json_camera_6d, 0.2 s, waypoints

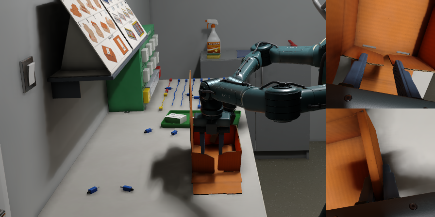R 182 108 1877, -32 90 30, 7 -30 95, 9. L 154 132 1636, 3 91 41, 99 1 -11, 45. Base. Camera 667, -6 -96 -28
{"right": {"position": [0.182, 0.108, 1.877], "rotation": [-0.944, -0.328, -0.036, 0.067, -0.299, 0.952], "gripper": 0.009}, "left": {"position": [0.154, 0.132, 1.636], "rotation": [0.102, -0.409, 0.907, 0.994, 0.012, -0.106], "gripper": 0.045}, "base": [0.000, 0.000, 0.000]}

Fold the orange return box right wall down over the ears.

{"right": {"position": [0.177, 0.118, 1.880], "rotation": [-0.913, -0.404, -0.053, 0.069, -0.281, 0.957], "gripper": 0.007}, "left": {"position": [0.155, 0.141, 1.639], "rotation": [0.100, -0.412, 0.905, 0.993, -0.010, -0.114], "gripper": 0.045}, "base": [0.000, 0.000, 0.000]}
